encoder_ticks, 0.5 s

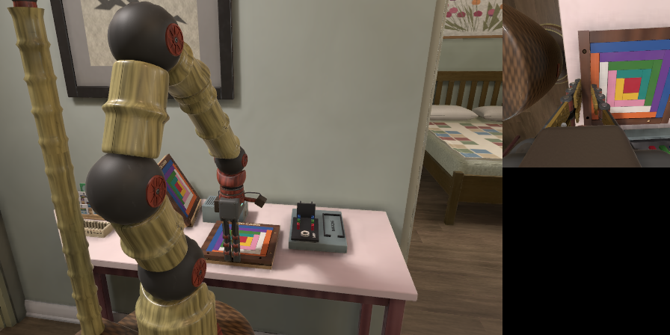R joints -5 -24 36 127 0 41 -100, 325 28 43, 0 0 -100, 97 26 0, 19. Torso joints 21. Base. Camera -419 -391 596, 85 41 -33, 43 -90 -1
1990,1770,2460,3496,2052,2515,910,19,21,0,0,2048

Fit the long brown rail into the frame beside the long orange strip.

1991,1766,2454,3495,2051,2527,910,34,21,0,0,2048
